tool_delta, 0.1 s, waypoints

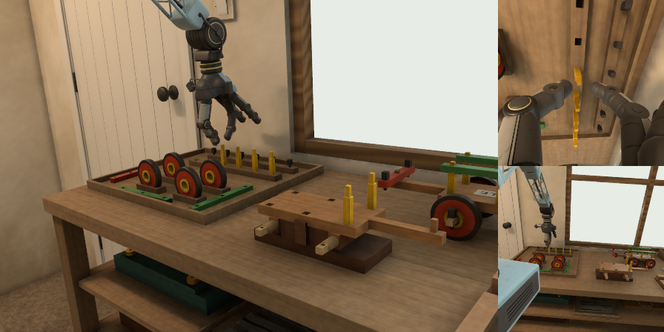R -94 249 1284, 6 100 7, 66 -9 74, 24, tips 0 -25 176, 30 124 157, 0 23 178, -30 124 157. Camera 1181, -2 26 97, 100 6 0

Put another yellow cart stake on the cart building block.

R498497519500500500501t500500500i500500501m500501499r500500501
